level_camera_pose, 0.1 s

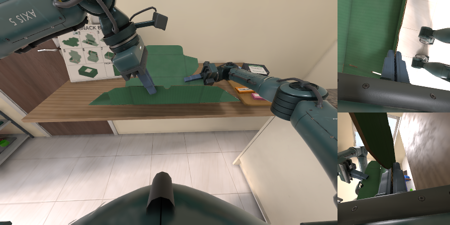R 80 257 486, -97 8 -23, -3 90 44, 1. L -49 181 296, 34 94 10, 5 9 -99, 1. Base. Camera 1261, 0 68 73, 100 0 0
R520564372403508477497590544001 L488545324534594510505509401001 B500500500

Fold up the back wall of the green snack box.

R520565371403512478497582557000 L488549324534593513504512401000
